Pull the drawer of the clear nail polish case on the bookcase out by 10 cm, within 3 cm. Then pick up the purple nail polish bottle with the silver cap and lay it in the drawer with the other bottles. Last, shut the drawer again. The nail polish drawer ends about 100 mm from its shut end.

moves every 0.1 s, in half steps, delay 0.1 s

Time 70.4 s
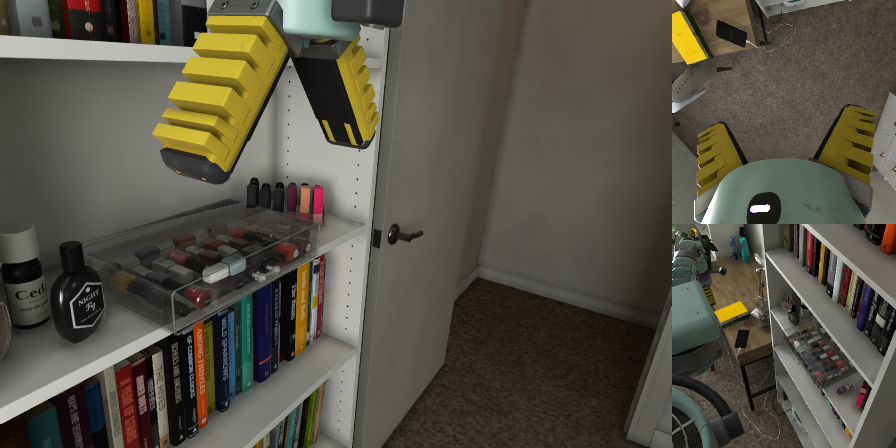C520 R497514316501600501555499584087e531457338

hold
R500510512501500502500
R496526530502500503500
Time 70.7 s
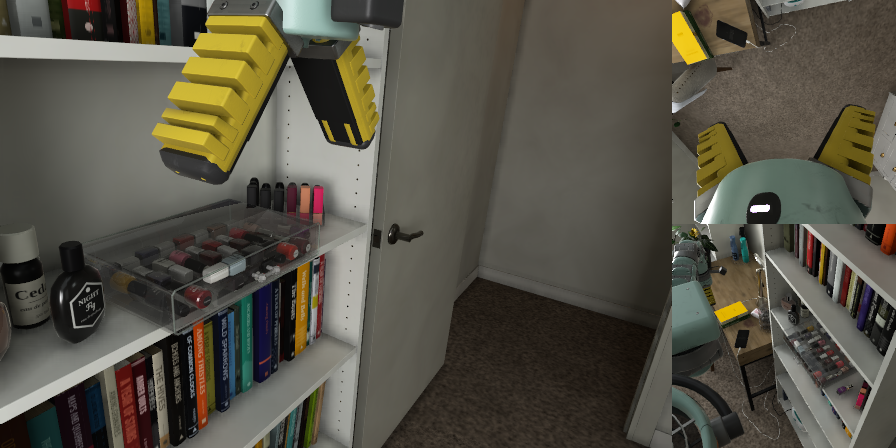C520 R497514317500600501555499584087e531457338

R496528534503500505500
R498516522
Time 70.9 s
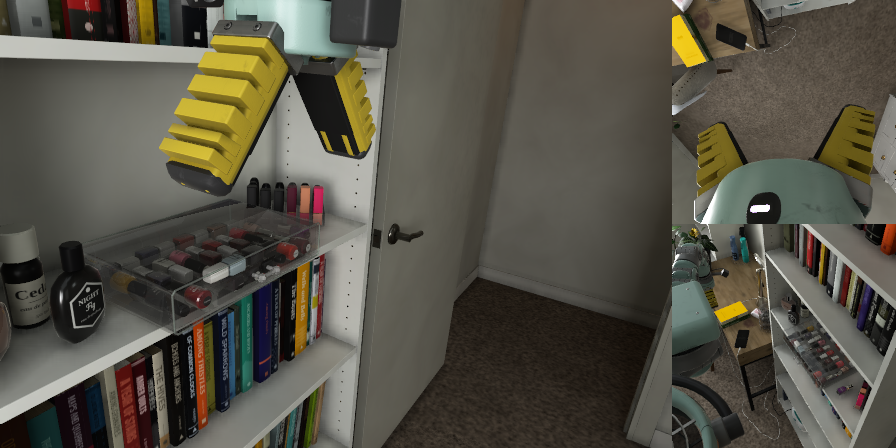C520 R496517320499600501555499584087e532459339

Re504524503
Re495526503
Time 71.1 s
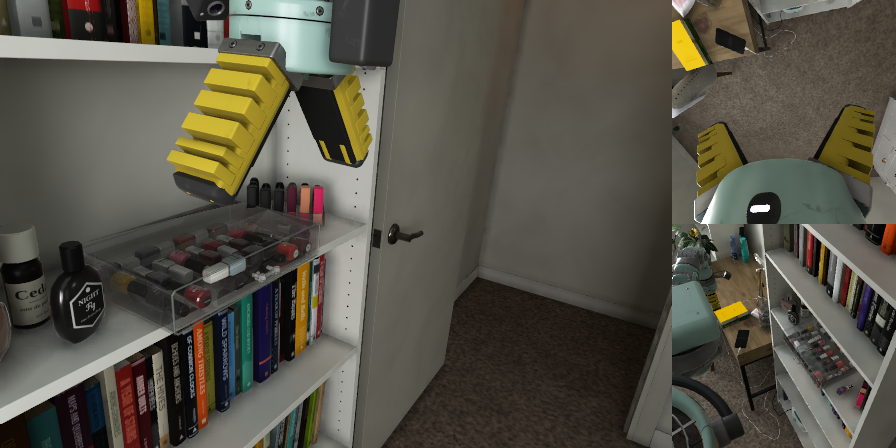C520 R496518322498600502555500584087e533462340

Re496528505
R498508505500500500497
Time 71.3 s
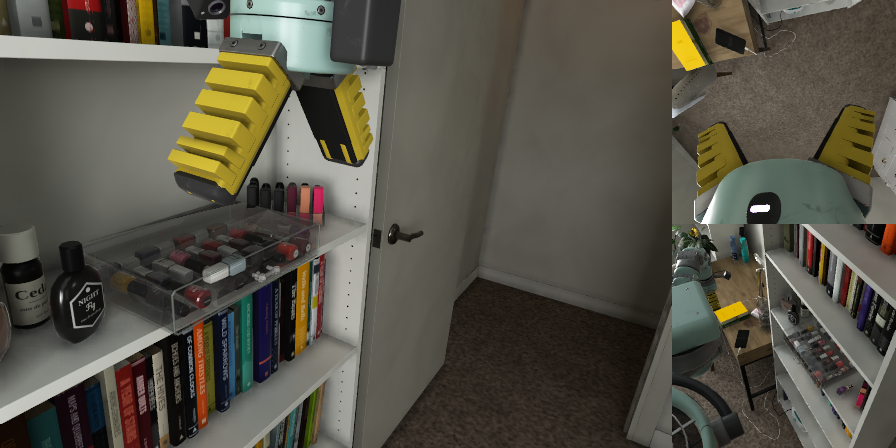C520 R496518321498600502555500584087e533464340

R496534537505500504500e503556526
R494558563507498508494
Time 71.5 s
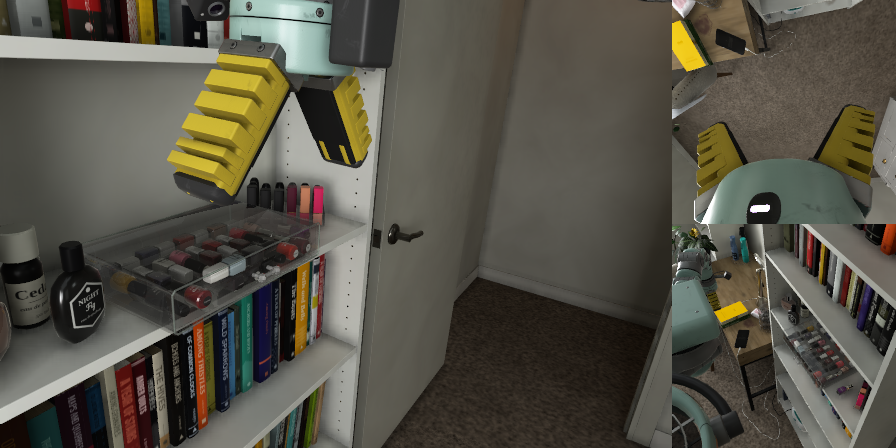C520 R496519322498600502555500584087e533466341

R491564578509498511500e515578558
R492558571507500512500e512566562
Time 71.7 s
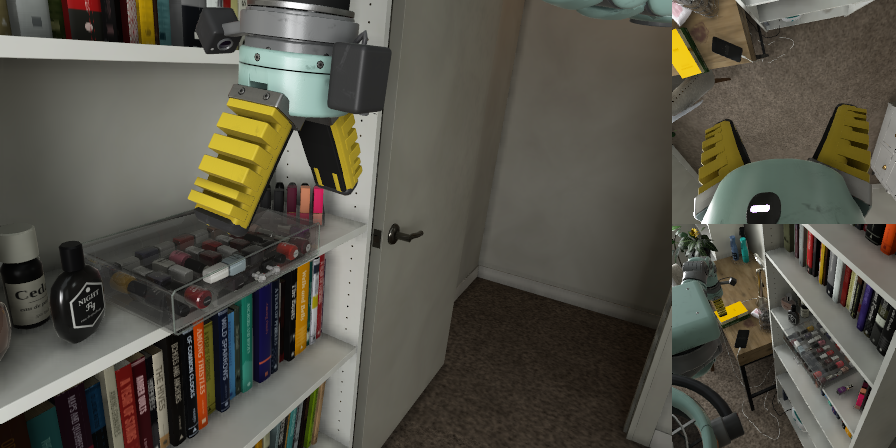C520 R495525330495600505554499584081e534473345

R491552565506500510500e500564573
R492548559506500510500e487562583
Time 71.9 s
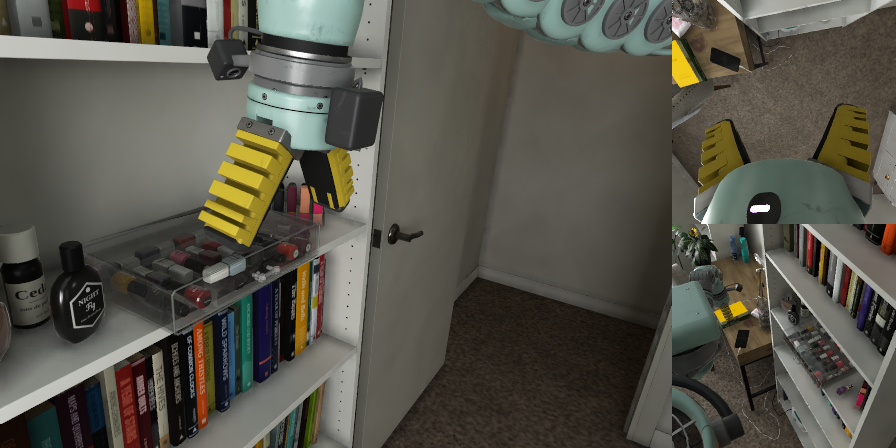C520 R494532338490599508555499584081e535483355

R491546558505498509500e482556586
R496552562506498510495e486552588
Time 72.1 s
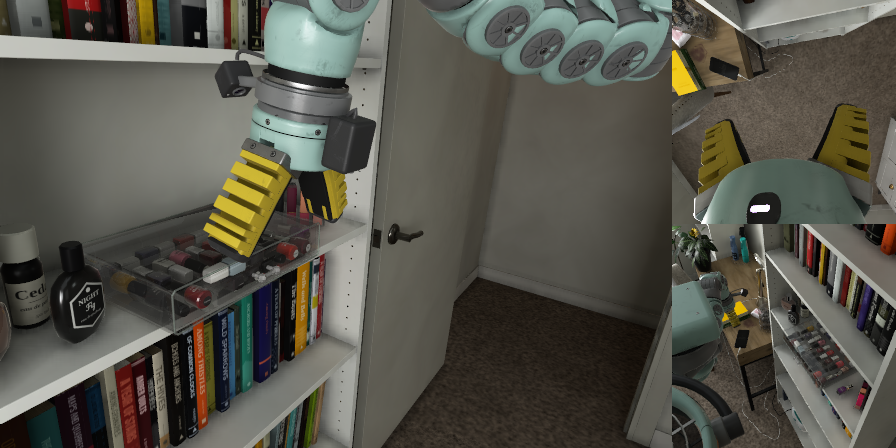C520 R493536344486598510554500584081e533489363

R497558575507500512500e487556599
R500564590512500516492
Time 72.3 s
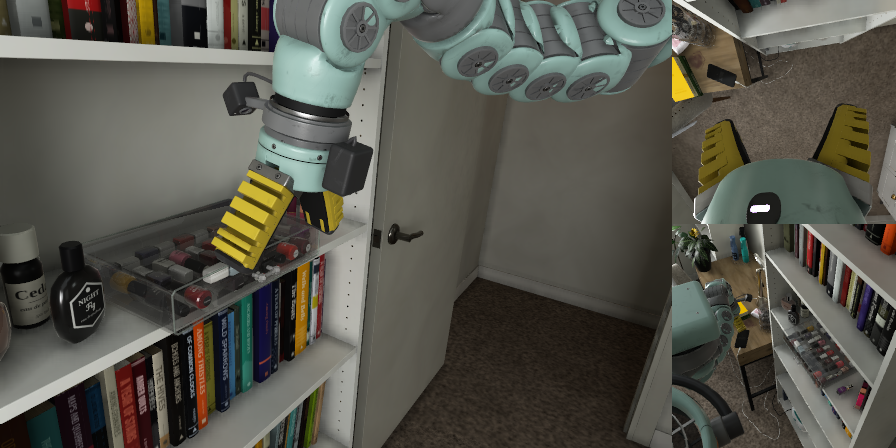C520 R493540349482598511554500584081e532491368

R501566596513500518500
R504560597513498523500e522570591
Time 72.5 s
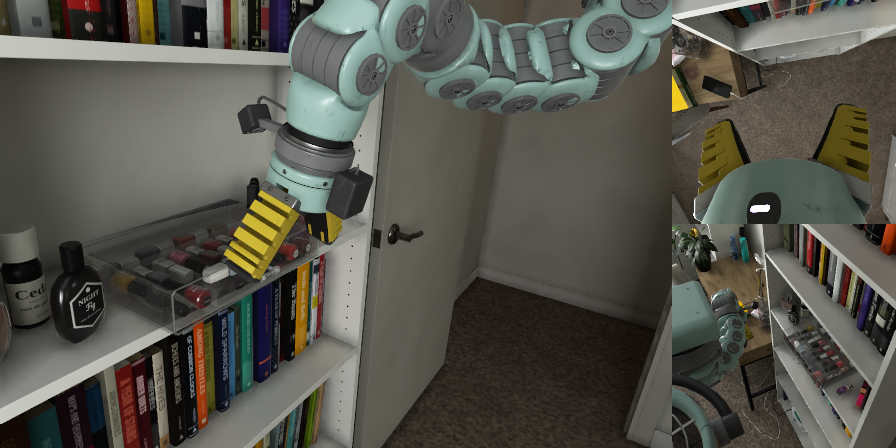C520 R493548361475595517553499584080e532499383

R505554598514498524491e536574588
R509548598514500529493e550566584
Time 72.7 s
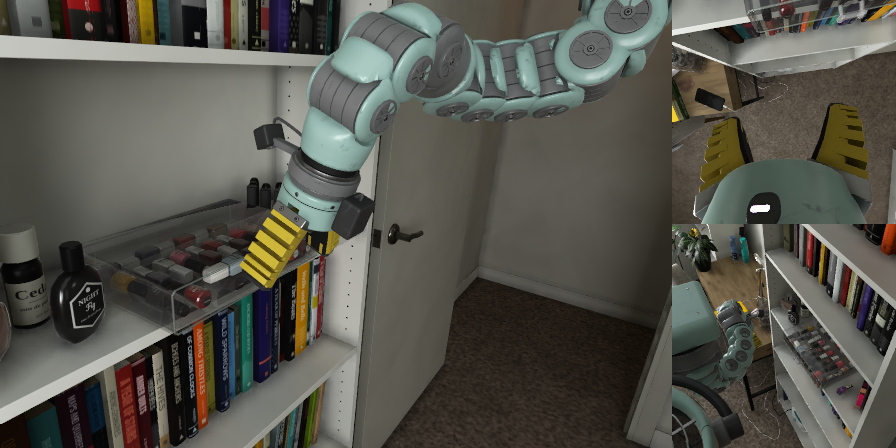C520 R494553368470593520553499585073e533502387

R512546603518500531500e560552581
R516540597519498533495e562544573
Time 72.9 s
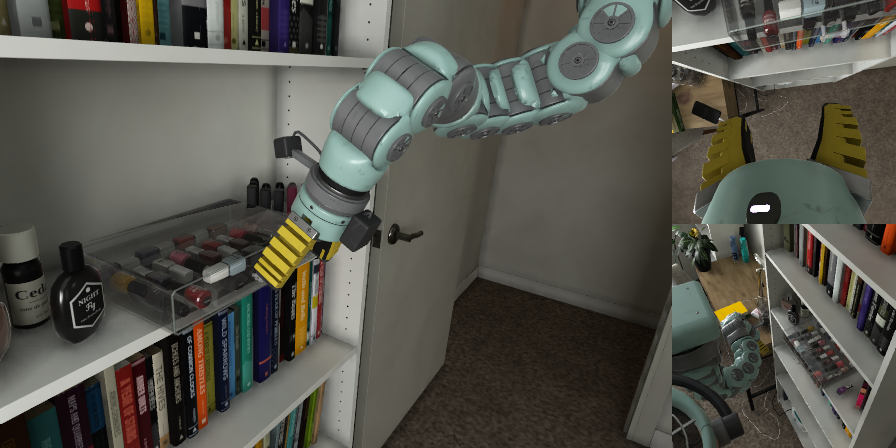C520 R495557378460588525553499585068e538510395

R516538594518498531500e565544567
R515532583516498528497e557536557
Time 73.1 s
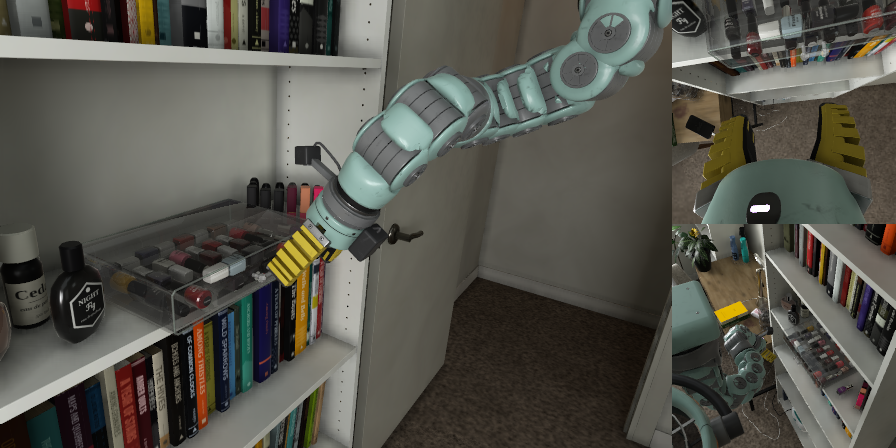C520 R497562390448580532552500585065e548516406

R511524565513498523500
R507516544509500516500
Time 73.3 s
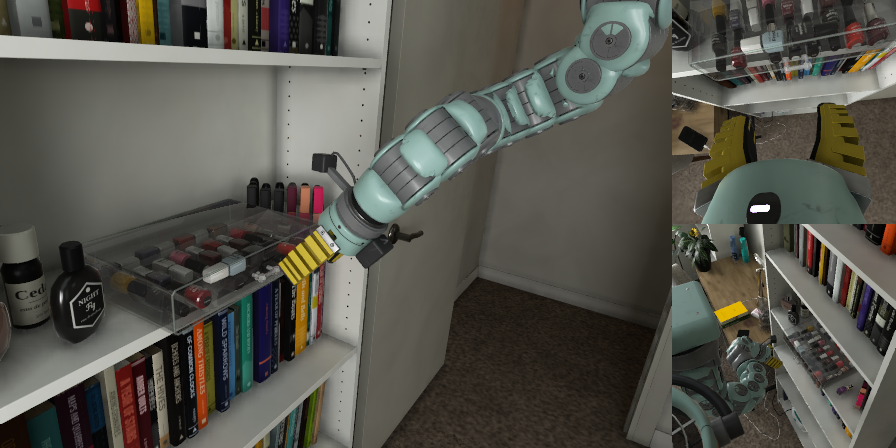C520 R498565397442573535551500586063e552519411

hold
R500502504501500502500
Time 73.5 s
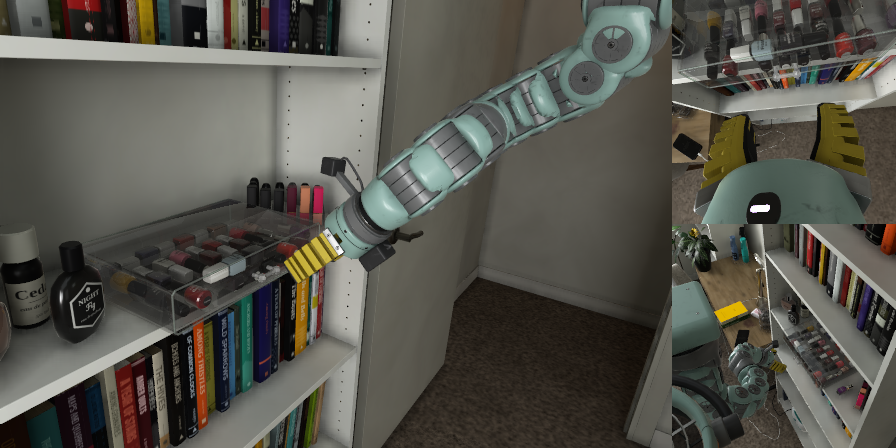C520 R499566400440571536551500586063e554519412

hold
hold
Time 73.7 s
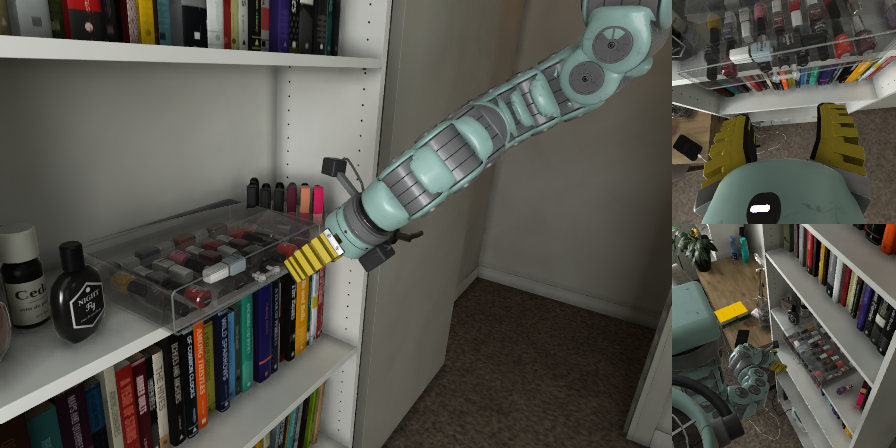C520 R499566400439571536551500586063e554520413

R485512511
R472526523
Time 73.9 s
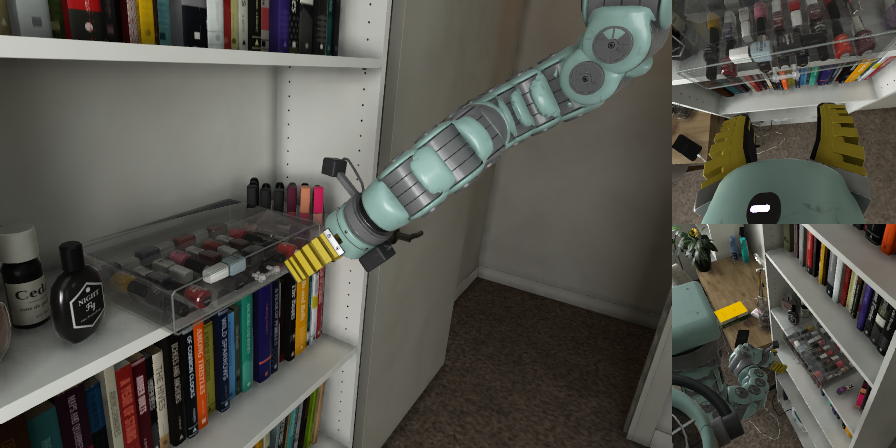C520 R499566400439571536551500586063e554520413

R456538536
R448542538
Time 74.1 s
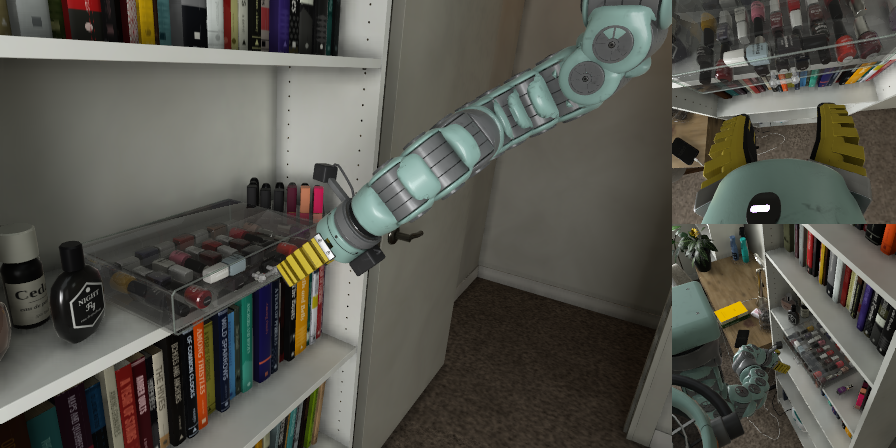C520 R495570403440571536551500586063e553521413

R448540538
R457536533498500501497
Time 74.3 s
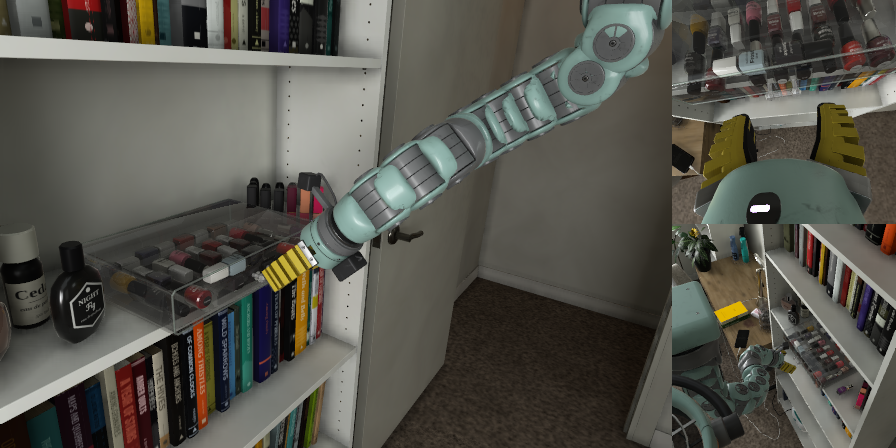C520 R489574407440571537552500586063e551522413

R465526527
R470516517
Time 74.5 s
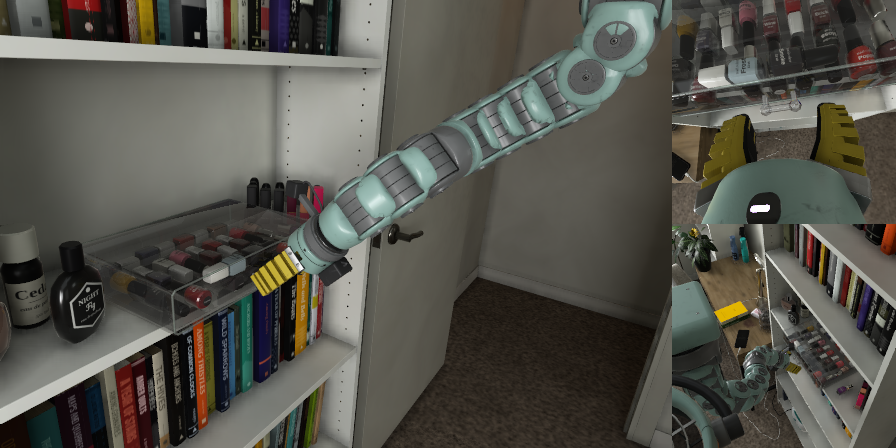C520 R484578411440571537552500585063e548525411

R478508510
R484504512
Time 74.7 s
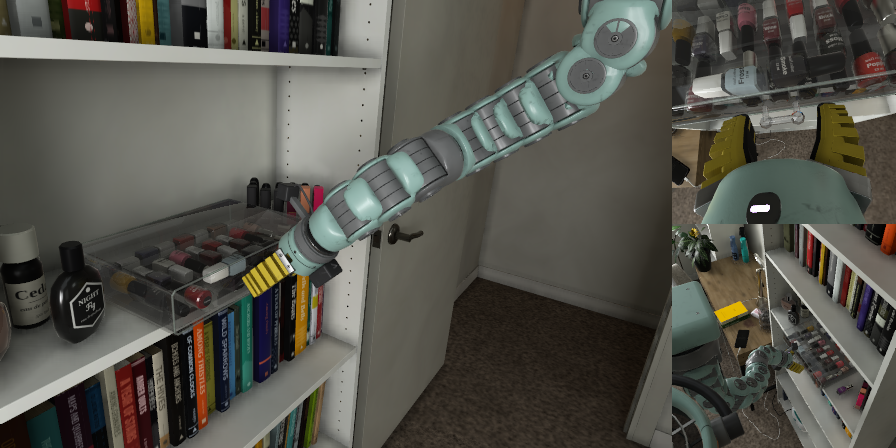C520 R482579412440571537552500585062e547525410

R483500507
R484498512
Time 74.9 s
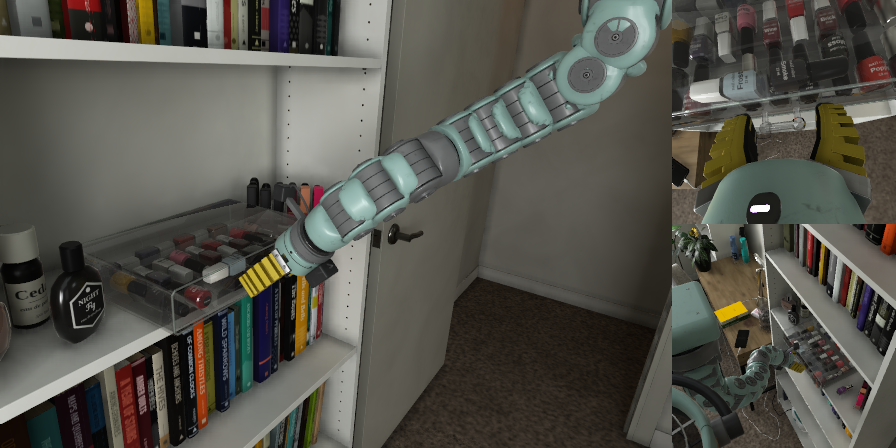C520 R481579413440571536552500586061e546525410

R478498515
R479498516503500501500
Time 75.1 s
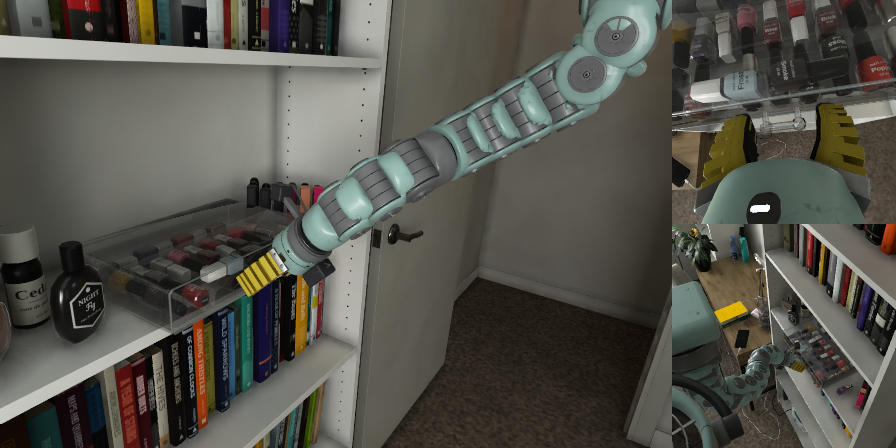C520 R480579413440571536552501586061e546525409

R480500514
R485500511
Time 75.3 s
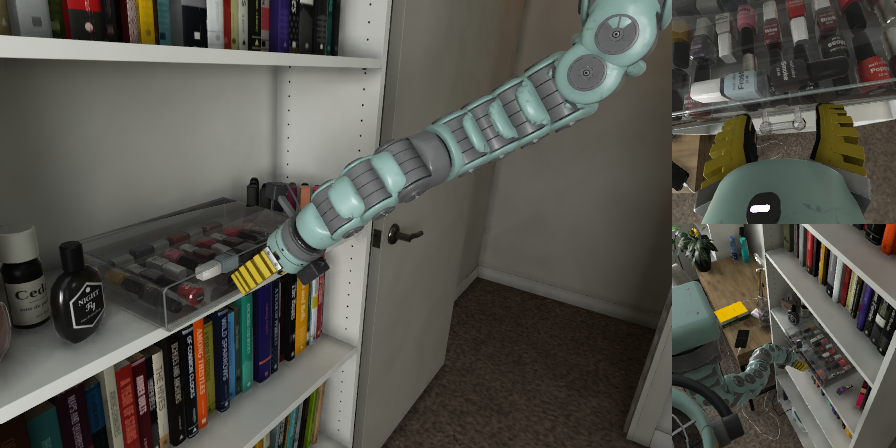C520 R478579415440571536552500586061e545525409

R492500507
R500502500
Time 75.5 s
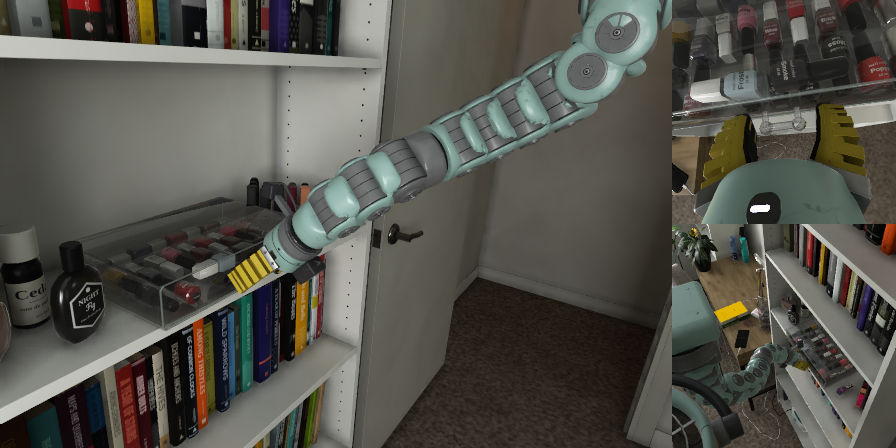C520 R477579415439571536551500586061e544525408

R503502496500500500490
R503502496500500500472
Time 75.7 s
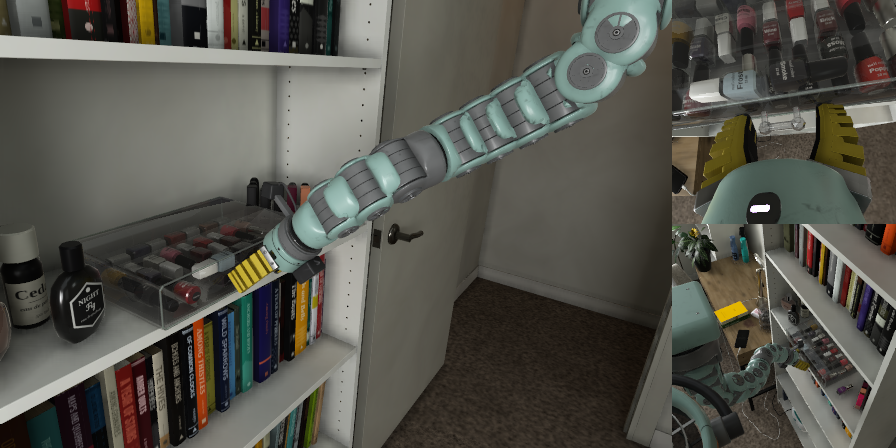C520 R477579415439571537552500586061e544525408

hold
hold
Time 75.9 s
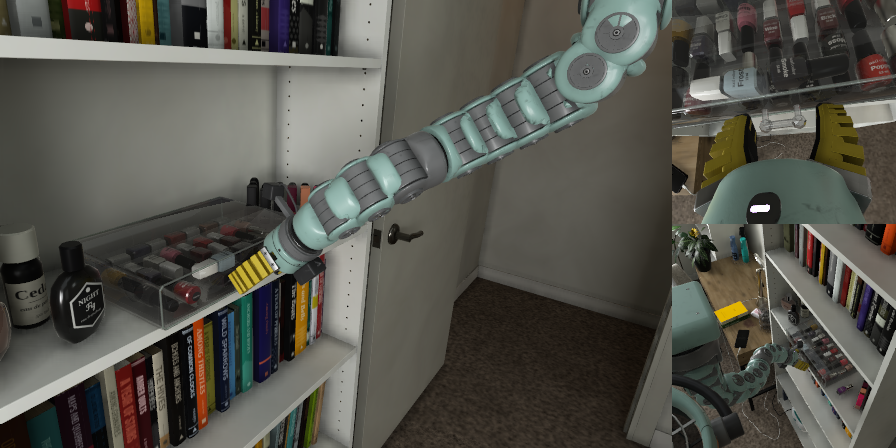C520 R477580415439571537552500586061e544525408

hold
R500500500
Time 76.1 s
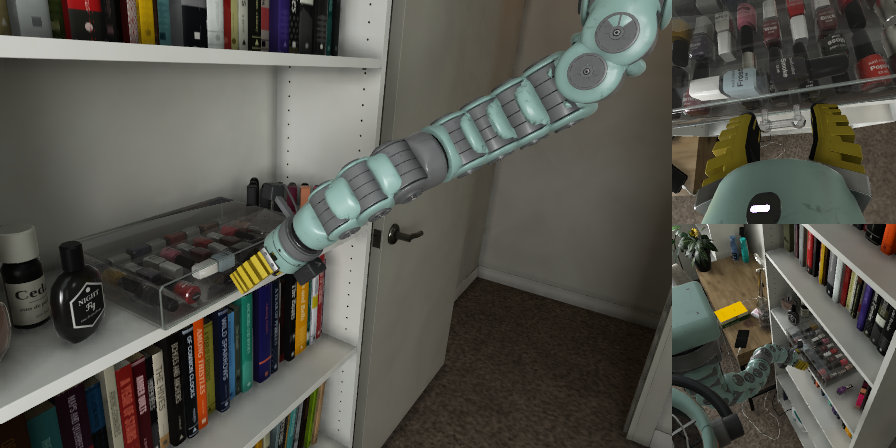C520 R477580415439571537552500586050e544525408

hold
hold
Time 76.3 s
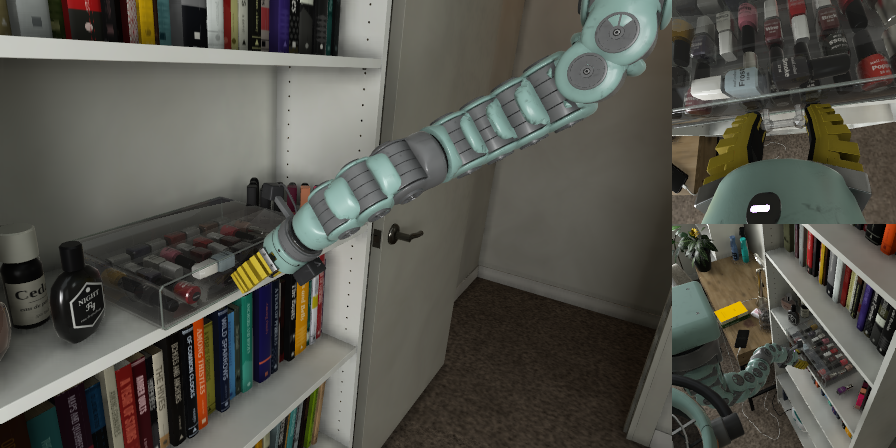C520 R477580415439571536551500586044e544525407

hold
hold
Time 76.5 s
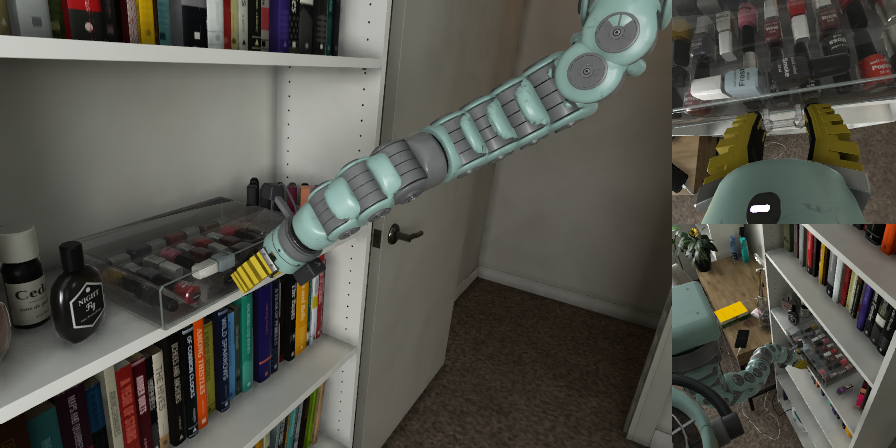C520 R477580415439571536551500586044e544525407

R504500500
R510500497
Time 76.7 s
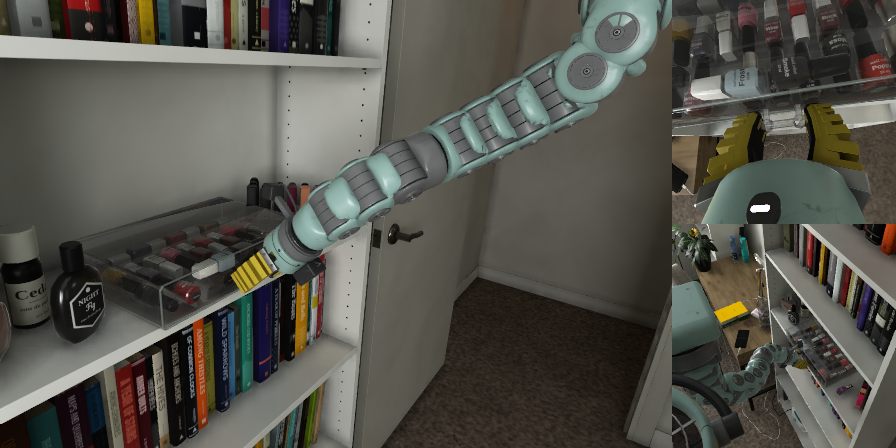C520 R477580415439571536551500586044e544525407

R522500490
R534500483
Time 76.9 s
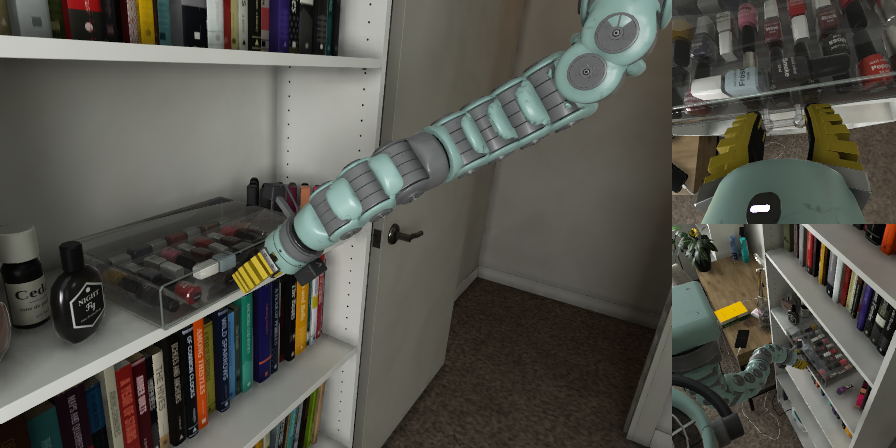C520 R479579414439570537552500586044e545525408

R544498475
R554498470
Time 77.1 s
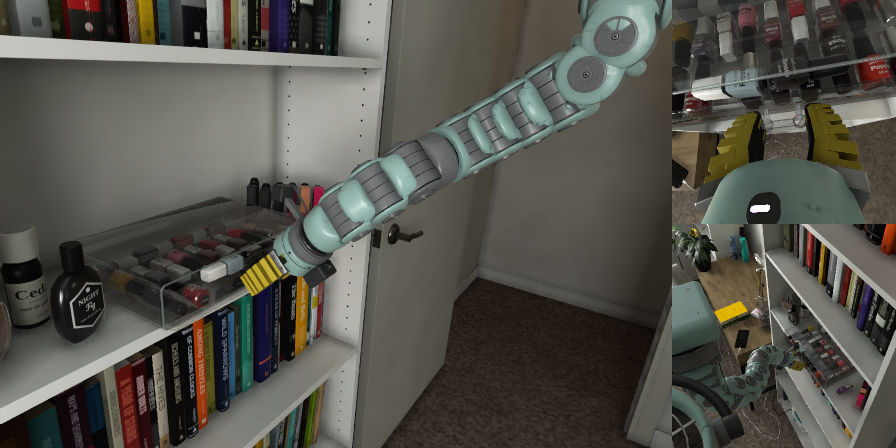C520 R483579412439570537552500586044e548526410

R561500461
R562502460
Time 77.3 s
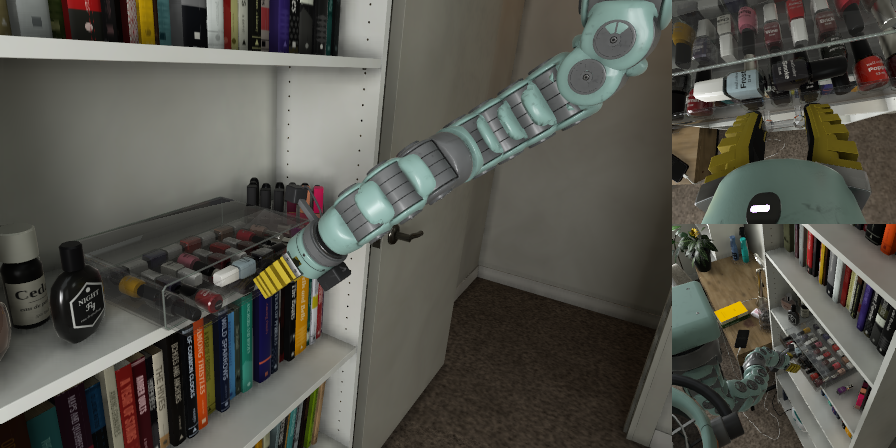C520 R487578409439570537551500586042e550526411

R556504464
R545504470497500499493e519506496
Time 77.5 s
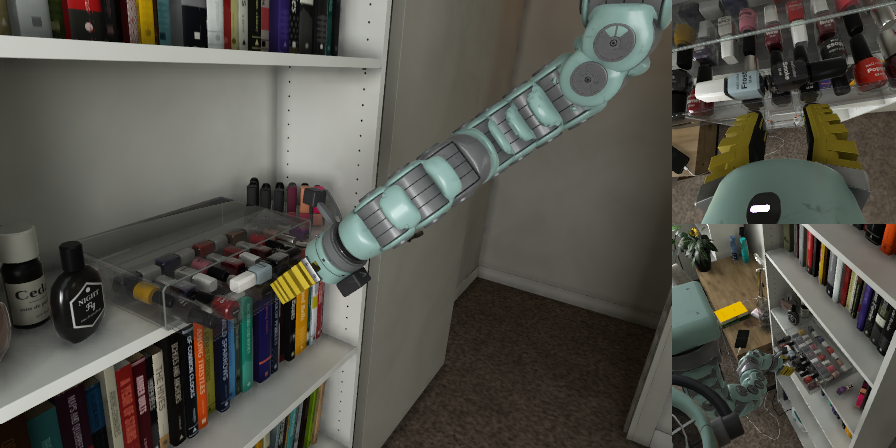C520 R494578405439570537551500586041e554527411

R531502478497500499504e511500499
R521502484
